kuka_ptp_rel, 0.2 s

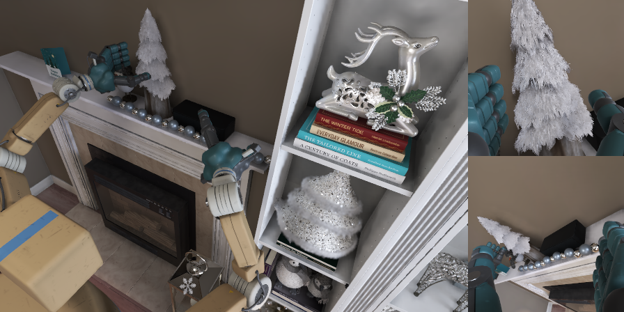R joints 72 22 116 -135 88 -21, 580 -1 1545, 74 67 -9, 38 -52 -76, 156, tips 0 -96 181, 43 93 184, 14 93 184, -14 93 184, -43 93 184. L joints 36 91 87 -88 28 -103, 659 546 1569, 99 -14 10, -11 -97 -22, 130, tips 0 80 180, 43 -76 184, 14 -76 184, -14 -76 184, -43 -76 184. Torso joints 575. Camera 13 -455 2107, 61 44 -66, 63 -77 8

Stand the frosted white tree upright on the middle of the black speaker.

R: PTP_REL {A1 -0.01, A2 0.06, A3 0.05, A4 0.05, A5 0.00, A6 0.05}
L: PTP_REL {A1 10.25, A2 -4.38, A3 -4.79, A4 -3.10, A5 14.62, A6 -0.72}
L: GRIP(129.9)
